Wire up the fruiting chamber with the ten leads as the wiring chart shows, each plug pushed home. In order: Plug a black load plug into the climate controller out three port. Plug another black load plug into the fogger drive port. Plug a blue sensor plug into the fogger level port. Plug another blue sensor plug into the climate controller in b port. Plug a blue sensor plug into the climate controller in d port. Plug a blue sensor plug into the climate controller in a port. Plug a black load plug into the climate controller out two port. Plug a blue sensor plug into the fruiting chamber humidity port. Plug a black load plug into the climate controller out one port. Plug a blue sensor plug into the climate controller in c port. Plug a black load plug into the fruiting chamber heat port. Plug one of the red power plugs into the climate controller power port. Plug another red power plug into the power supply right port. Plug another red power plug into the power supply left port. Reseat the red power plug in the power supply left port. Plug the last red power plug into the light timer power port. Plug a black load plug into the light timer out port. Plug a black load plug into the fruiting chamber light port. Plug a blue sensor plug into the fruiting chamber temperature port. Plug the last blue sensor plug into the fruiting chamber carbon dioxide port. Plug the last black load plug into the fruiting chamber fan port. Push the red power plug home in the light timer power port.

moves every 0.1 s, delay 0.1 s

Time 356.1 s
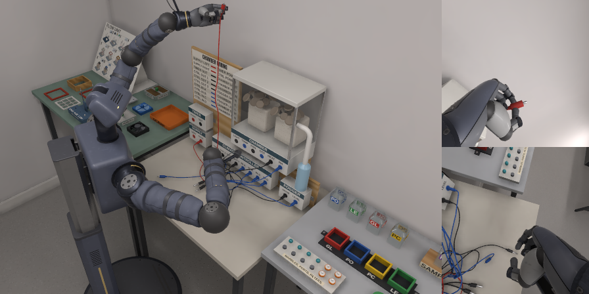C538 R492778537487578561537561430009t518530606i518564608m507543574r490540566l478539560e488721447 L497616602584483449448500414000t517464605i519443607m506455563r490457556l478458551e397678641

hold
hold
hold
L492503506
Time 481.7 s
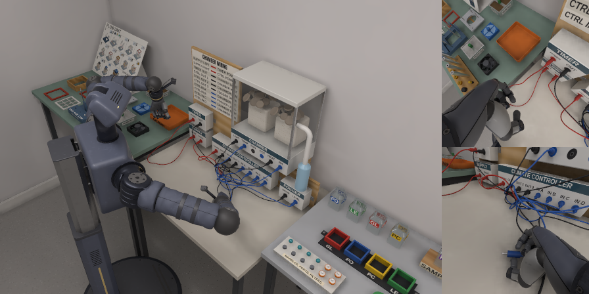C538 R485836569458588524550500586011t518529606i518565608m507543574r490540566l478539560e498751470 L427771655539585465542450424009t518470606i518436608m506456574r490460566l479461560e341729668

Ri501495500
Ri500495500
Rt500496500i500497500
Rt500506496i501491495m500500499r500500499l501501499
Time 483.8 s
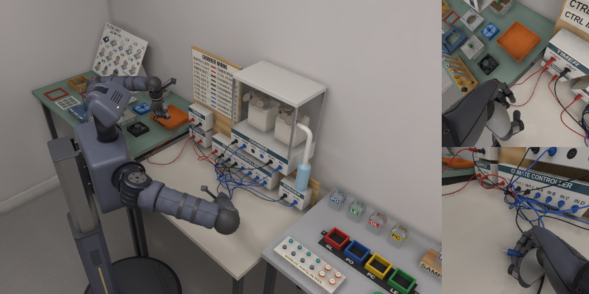C538 R486836569458588524550500586002t518534606i519557607m507545562r490542556l478542551e498750470 L427771655539585465542450424009t518470606i518436608m507456574r490460566l479461560e341729668

R503471504500509500500t502514493i503487493m500500499r499501499l500501499
R507464507500517500500t502513493
R511464508499524499500
R514467510499529499500e495515498
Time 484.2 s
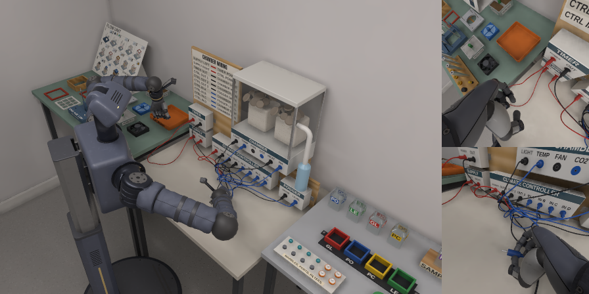C538 R487825571462588529562501578002t517534606i518557608m507545562r490543555l478543550e496752464 L427771655539585465542449424009t518470606i518436608m507456574r490460566l479461560e341729668

R516469512499531499500t502517490i503485490m500500501l501499501e501509509
R517470512499531499500t502519488i504483488e505506519
R518473512499531499500t503522486i505480486e507505527
R520474512499530499500t504524484i505478484e508502533
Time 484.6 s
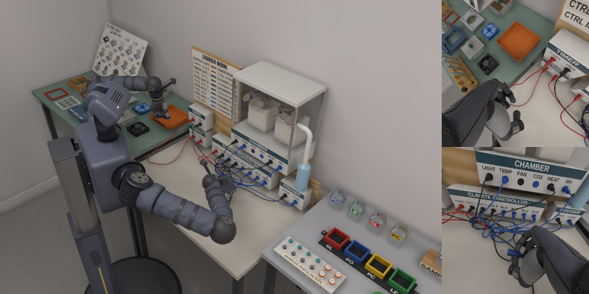C538 R495811576480589541590500544002t517534606i519556607m507545562r489543555l478542551e496757466 L427771655539585465542450424009t518470606i518436608m506456574r490460566l479461560e341729668

R521475511498530500500t504526481i505477482
R523477511498531500500t504527480i506476481
R524479512498531500500
R525481513498530500500t504527481 L500500500
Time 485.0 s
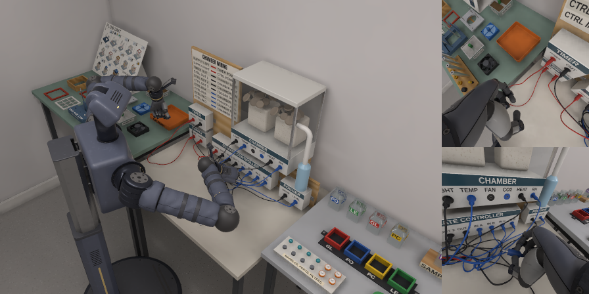C538 R504802580497590545600500505001t517535606i519556607m507545562r489543555l478542551e499757481 L427771655539585465542450424009t518470606i518436608m507456574r490460566l479461560e341729668

R528483515497530501500e505479548
R531485517498530501500t504523484i505478484e504467549
R533488518498528500500t503519488i504481488m500500499r500501499l500501499e499469549
R533494519498525500500e494474547
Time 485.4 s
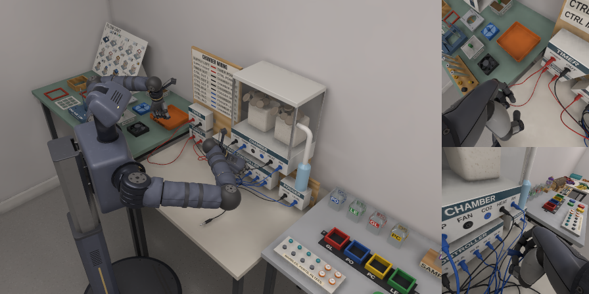C538 R518793587518591538589501455001t517535606i519557607m507545562r489543555l478542551e501749501 L427771655539585465542450424009t518470606i518436608m507456574r490460566l479461560e341729668

R529497518499519500500t503522485i505479485e492480540
R524498515500513500500t503524483i505477482r500500501l501499501e492490532
R518499511500508500500t504527480i506475480m500500501
R512499509t504525482i506476482
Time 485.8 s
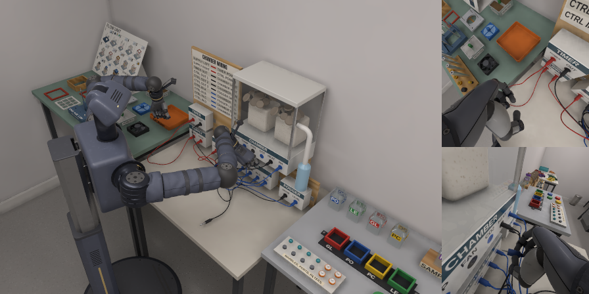C538 R531791594528591529572500430001t517535606i519557607m507545562r490544555l478542550e498741518 L427771655539585465542450424009t518470606i518436608m506456574r490460566l479461560e341729668

R506498505t503521486i504479486m500501500r500500499l500501499
R502499501t503517490i504483489m500501498r500501498
Rt502513492i503486492
Rt502512493i503487493m500499500
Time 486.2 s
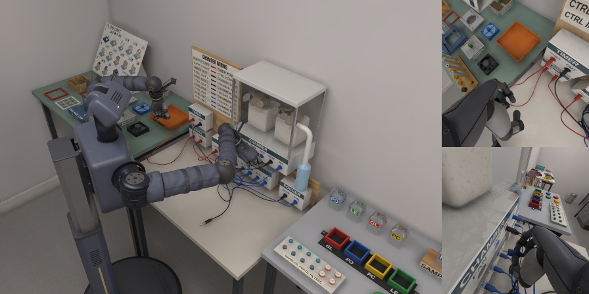C538 R534791597529591528570500429002t516535606i519557607m507546562r490544555l478543550e496741522 L427771655539585465542450424009t518470606i518436608m507456574r490460566l479461560e341729668

Rr500499500l500499501
R500501500500501500500
R502501502500505499500
R504502503501509498500
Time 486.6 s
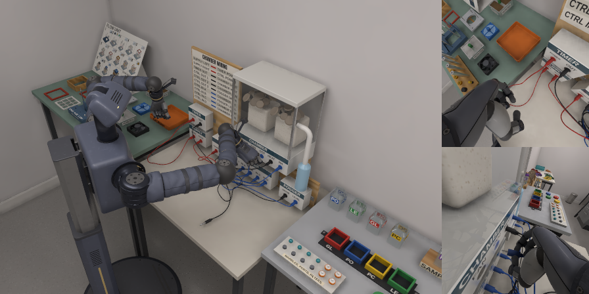C538 R535791596529591528570500428002t517534606i518557608m507545561r490543555l477542550e496741522 L427771655539585465542450424009t518470606i518436608m507456574r490460566l479461560e341729668

R505502504502510498500
R505502503502510498500
R503501502501506499500
R501501500
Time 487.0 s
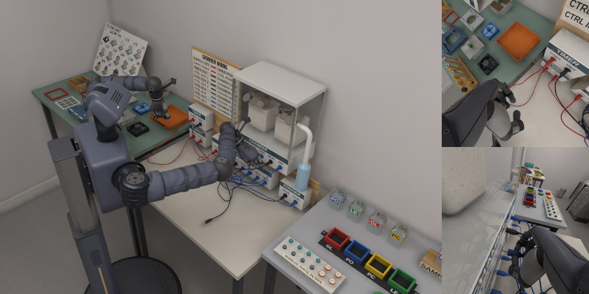C538 R537791598535590526559500419002t517534606i518557608m507545562r490543555l477542550e494742528 L427771655539585465542450424009t518470606i518436608m507456574r490460566l479461560e341729668

hold
hold
R501499500
hold
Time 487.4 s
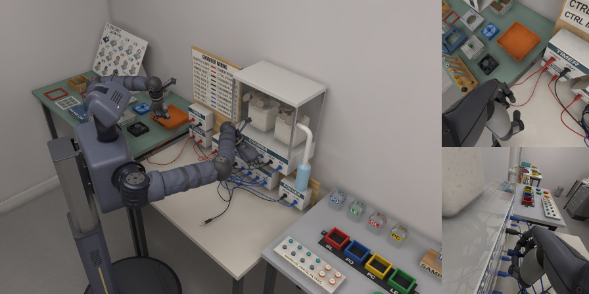C538 R537792598536590525558500418002t517534606i518557608m507545562r490543555l477542550e493742529 L427771655539585465542450424009t518470606i518436608m506456574r490460566l479461560e341729668

R501499500
R501500501501500499500
R502499502
R502498502501499498500
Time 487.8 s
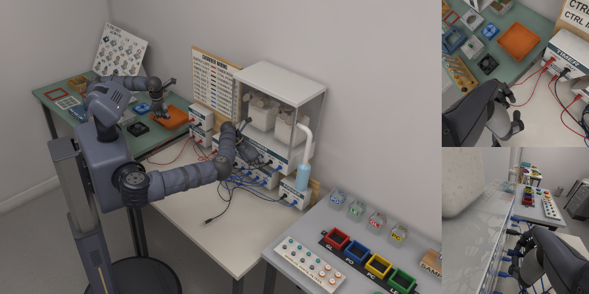C538 R538791598537589526558500418002t517534606i518557608m507545562r490543555l477542550e493742529 L427771655539585465542450424009t518470606i518436608m507456574r490460566l479461560e341729668

R503497503501497498500
R504497503501496499500
Rt501515492i503486491m500500501r500500501l501500500
Rt503517490i504483489
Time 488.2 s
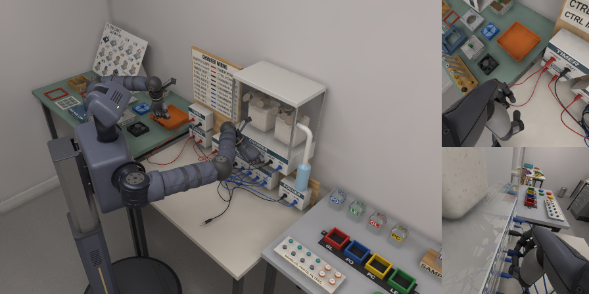C538 R539791599537589528560500420002t516534606i518557608m507545562r490543555l477542550e494742528 L427771655539585465542450424009t518470606i518436608m506456574r490460566l479461560e341729668

Rt503520487i504481486
Rt504523485i505479484
R501499502500499500500t505526482i506476481
R503499504500497499500t505527480i506475480
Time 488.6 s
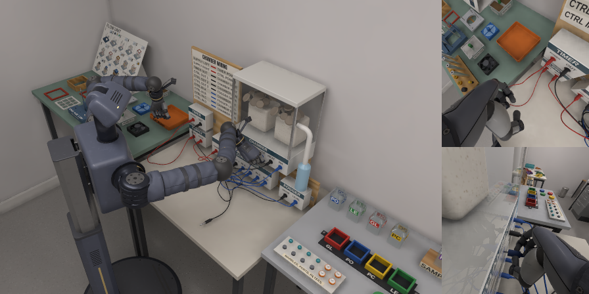C538 R539791599537588528561500421002t516534606i519556607m507545562r490543556l478542551e494742528 L427771655539585465542450424009t518470606i518436608m507456574r490460566l479461560e341729668

R505499506501494499500
R506499508500493500500t505526481
R506499508499494501500
R507499510
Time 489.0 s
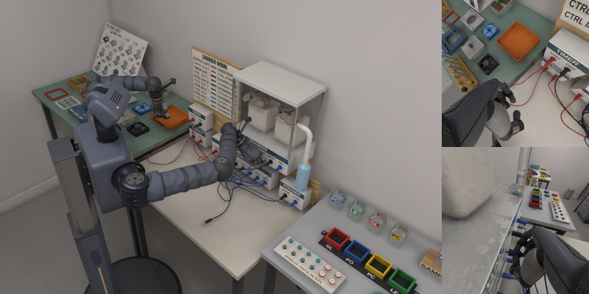C538 R540791600535588531566500425000t515536605i519557607m507545562r490543556l478542551e494742527 L427771655539585465542450424009t518470606i518436608m506456574r490460566l479461560e341729668

R508499511500498500500
hold
hold
hold
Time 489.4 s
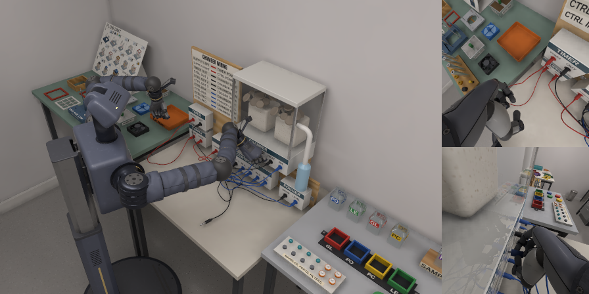C538 R541791601534589531567500426000t511537604i518558607m507545562r490543556l478542551e494741528 L426770654540585465542450424009t518470606i518436608m506456574r490460566l479461560e341729668

R507500508
hold
R508500509
hold
hold
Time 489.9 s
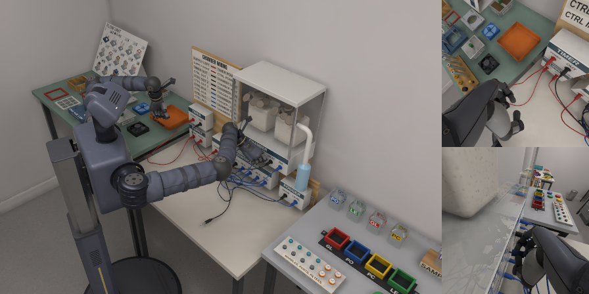C538 R541791601534589531567500426000t510537604i518558607m507545562r490543556l478542551e494741528 L426770654540585465542450424009t518470606i518436608m506456574r490460566l479461560e341729668

R504500504500499500500t511524484i506474480
R500500500500500500500t510518490i505480487m500499503r500499502l500499501
R500500500t507504500i501494496m500498507r500499504l501498505
R500499500t506494502i499505500m499500508r500497507l501498508
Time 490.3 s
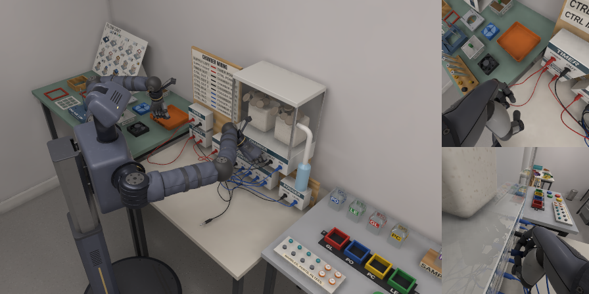C538 R541791601535588531567500426000t512537604i518558608m507544564r490542557l478541551e494741527 L427771655539585465542450424009t518470606i518436608m507456574r490460566l479461560e341729668

R498499499499499501500t506493502i499506500m499501507r500498508
R495500496497499502500t504493501i499507500m500500505
R493500493497499503500t502497500i500504500m500499504r500500502l500500502 L501500499
R492500493498499503500t500499500i500501500m500500502r500500501
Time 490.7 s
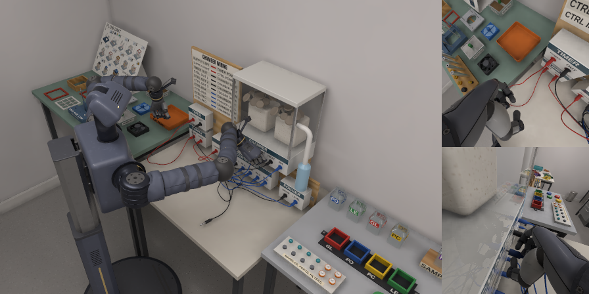C538 R539791600533590529568499427010t518529607i518565608m506544573r490540565l479540559e495741526 L427771655539585465542449425009t518470606i518436608m506456574r490460566l479461560e341729668

R492500494498498503500t499501500i500499500m500500501r500500501
R493500495497498503500 L499500500
R495500497
hold
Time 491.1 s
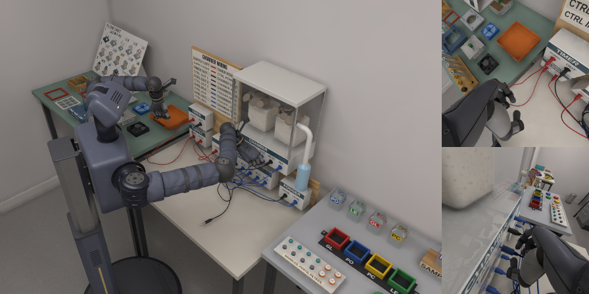C538 R536791597528592527570500428010t517529606i518565608m506544574r490540566l478539560e496740524 L427771655539585465542450424009t518470606i518436608m506456574r490460566l479461560e341729668

hold
Rt500504500i500496500
Ri500495500
Rt500504500i501495500
Ri501495500
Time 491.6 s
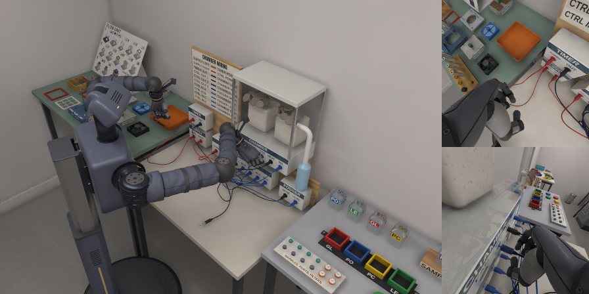C538 R536791597528592527570500428006t517532607i518562608m506543574r490540566l478539560e496740523 L427771655539585465542450424009t518470606i518436608m506456574r490460566l479461560e341729668

Rt500502500i501495500
Rt500502500i500495500
Rt500502500i500495500
Rt500503500i500497500
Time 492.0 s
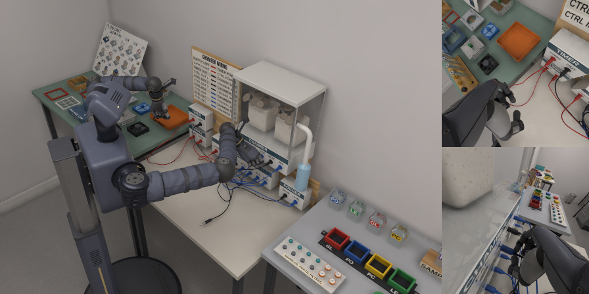C538 R536791597528592527570500428000t517535607i519556608m506543574r490540566l478539560e496740523 L427771655539585465542450424009t518470606i518436608m506456574r490460566l479461560e341729668

Rt500499499i500499499
Rt501511494i502489493m500500498r500500499l501500499
Rt503521486i505480485m500500497r500500497l501500497
Rt504527480i505475479m500500497
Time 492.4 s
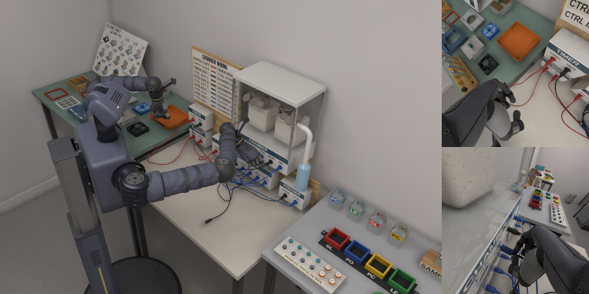C538 R536791597528592527570500428000t517536606i520554608m506543574r490540566l479539559e496740523 L427771655539585465542450424009t518470606i518436608m507456574r490460566l479461560e341729668

Ri504475478m500500497r500500497
R500499501t504522484i505478482m500500497r500500497l501500498
Rt503519488i504481486m500500497l501500498
Rm500500497r500500497l500500498
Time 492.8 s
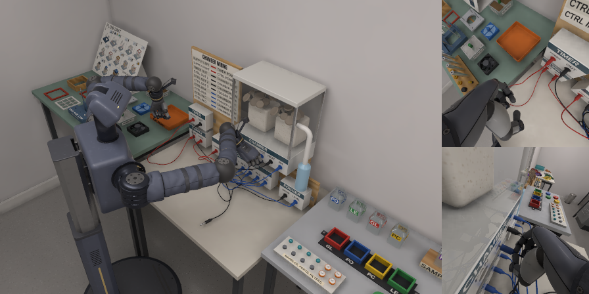C538 R535791597528592527570500428000t518539605i519553608m506544570r490540562l479540556e496740523 L427771655539585465542450424009t518470606i518436608m507456574r490460566l479461560e341729668

Rt503521485i505478483m500500497r500500497l500500498
Rt504525481i506475479m500500497l500500498
R502499503t505526480i507474478m500500497r500501498l500501498
R504499504m500500497r500501498l500501498
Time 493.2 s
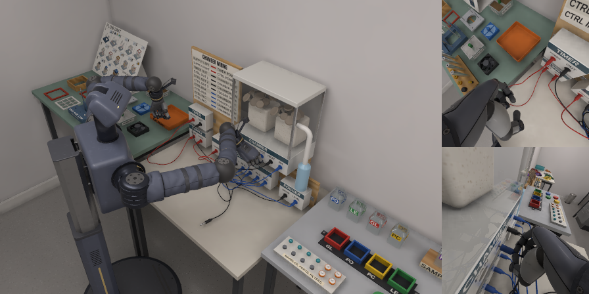C538 R536791597528592527570500428000t517539606i519553608m507544566r490540559l479540554e496740523 L427771655539585465542450424009t518470606i518436608m506456574r490460566l479461560e341729668

R506499506m500501498
R508500507
R508500508m500501499r499501499l500501499
R509500509
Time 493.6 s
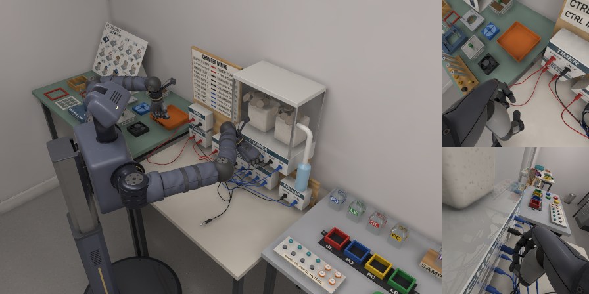C538 R536791598528592527569500428000t517539605i519554608m507544563r491540557l479541552e495740525 L426771654540585465542450424009t518470606i518436608m507456574r490460566l479461560e341729668

R509500509
R509499510r500502499
R510499511
L503502504
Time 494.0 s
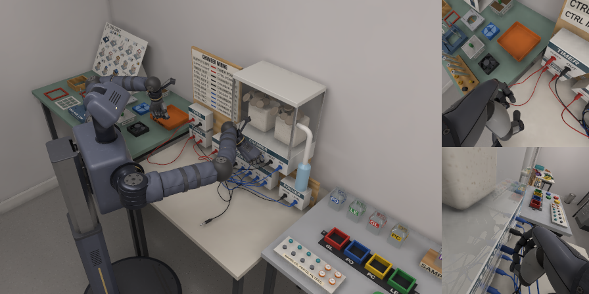C538 R537791598528592527569500428000t516539605i519554608m507545562r490542556l478542551e494740526 L426770654540585465541450424009t518470606i518436608m507456574r490460566l479461560e341729668

hold
R509499511
R509499510t506525480i507474478
R505500505t504518487i504481485m500500503r500499502l500499501
R500500500500500500500t502504496i501496495m500499506r500498506l500499503
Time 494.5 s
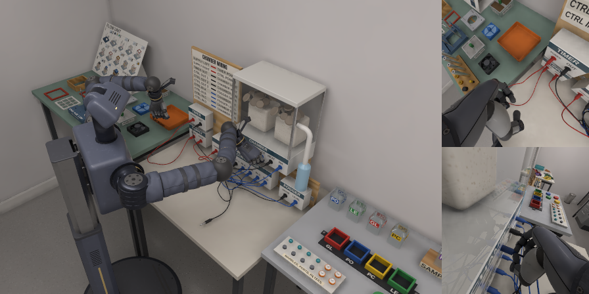C538 R537791598528592527569500428000t516539605i519554608m507545562r490543556l478542551e494740526 L426770654540585465542450424009t518470606i518436608m507456574r490460566l479461560e341729668

R500500499t501493502i499509499m500499510r500497507l501497506 L503502503
R499499499t501490501i499511500r500499507l501498507 L501501501
R497492497t501489502i499510501
R494485492500502500500t500494501i499505501m500500502r500501503 L500500499
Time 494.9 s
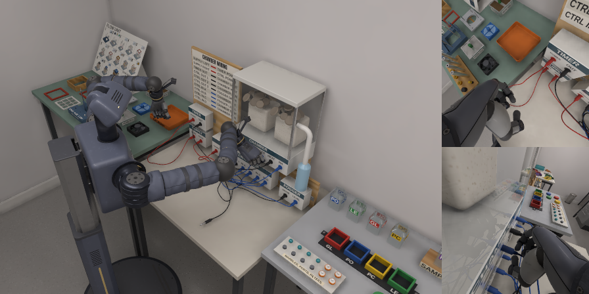C538 R537790598528592527569500428006t517532606i518563607m507544572r490540564l479539558e496740525 L427771655539585465542449425009t518470606i518436608m507456574r490460566l479461560e341729668

R488483486501509501500t500499500i499500500m500500502r500500502
R482485480501517501500i500499500l500500501e502486497
R478493476502525501500e500482501 Le499500500
R477500474503530501500t500501500i500499500e499483503 Le499500500
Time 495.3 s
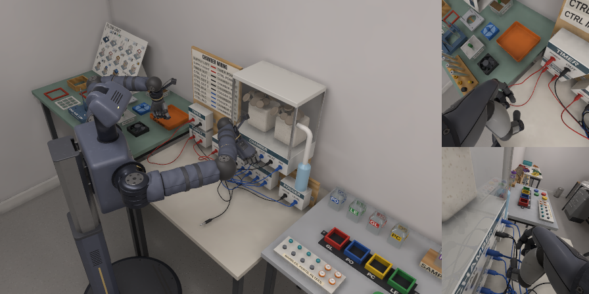C538 R531784591532592523555502417010t517529606i518565608m507544574r490540566l479539559e497736522 L427771655539585465542450424009t518470606i518436608m506456574r490460566l479461560e341729668

R477506476505533501500e498487503 L499499500
R479508477506533501500e498485503
R481509479507533501500e499487499
R482510482509533501500e500488497
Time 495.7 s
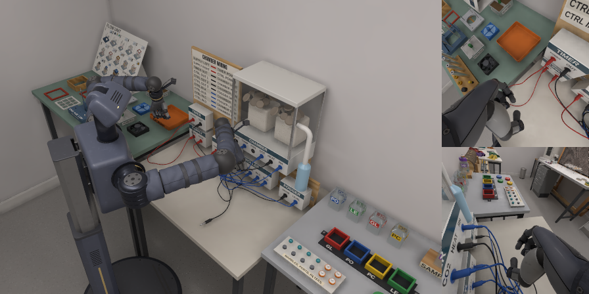C538 R522786581540590514511510401009t518530607i518564608m507544574r490540566l479539560e496729523 L427771655539585465542450424009t518470606i518436608m506456574r490460566l479461560e341729668

R483512484510533499500e500487496 L500500500
R485513485510532498500e502493492
R486513485510532496500e505504487
R487513486510531495500e505501487
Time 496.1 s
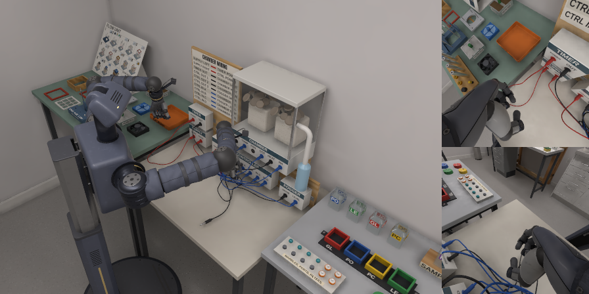C538 R515791573548588506465525410009t518530607i518564608m507544574r490540566l479539560e496725521 L427771655539585465542449424009t518470606i518436608m507456574r490460566l479461560e341729668

R487514488510531494500e504499488
R487513488509532493500e504502489
R487515488506532493500e504508489
R487515489504532494500e503509493
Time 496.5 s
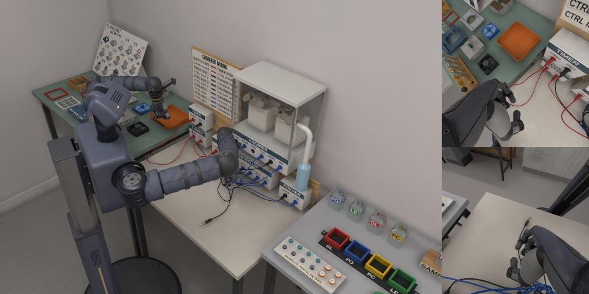C538 R510797567557582492432541440009t518530607i518564608m507544574r490540566l479539560e498726516 L427771655539585465542449424009t518470606i518436608m507456574r490460566l479461560e341729668

R487516489502533496500
R488516488501533498500
R488517488500533501500
R488518487499533504500
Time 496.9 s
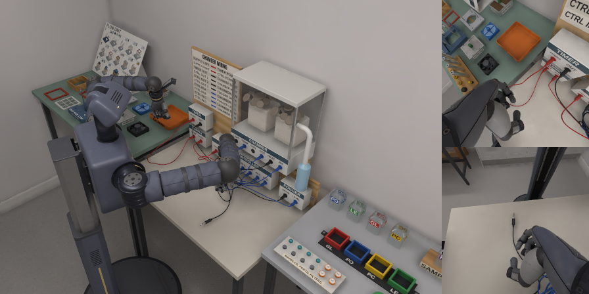C538 R504804562551580467414547480009t518530607i518564608m507544574r490540566l479539560e500730513 L427771655539585465542449424009t518470606i518436608m507456574r490460566l479461560e341729668

R489518487499533507500
R489518488500532509500
R489518489502531511500
R489519488504530513500
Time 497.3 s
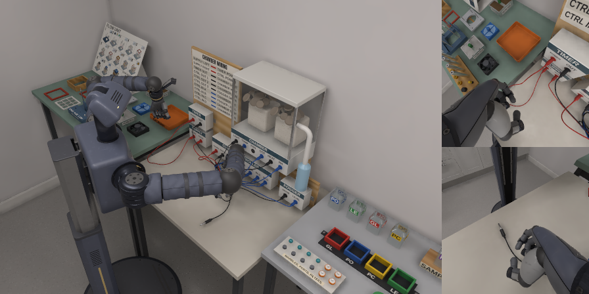C538 R497812556520583448410537523009t518530607i518564608m507544574r490540566l479539560e501738506 L427771655539585465542449424009t518470606i518436608m507456574r490460566l479461560e341729668

R490518488506529515500
R491518488508528515500
R492516489509525513500
R492514490508521510500
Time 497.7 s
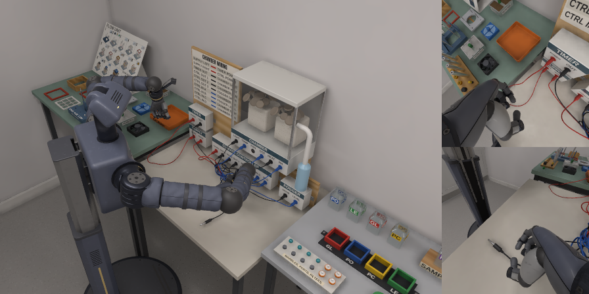C538 R492820551480588456423514563009t518530607i518564608m507544574r490540566l479539560e502747491 L427771655539585465542449424009t518470606i518436608m507456574r490460566l479461560e341729668

R493510493507516507500
R495507495505511505500
R498504498503505503500
hold
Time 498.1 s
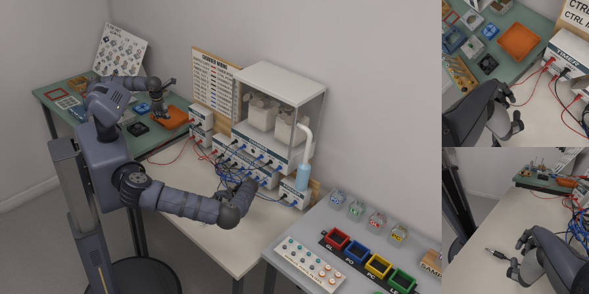C538 R488824549464588470437501578009t518530607i518564608m507544574r490540566l479539560e500753478 L427771655539585465542449424009t518470606i518436608m507456574r490460566l479461560e341729668

R500500500
hold
R499501499500501500500
R494505495500502500500
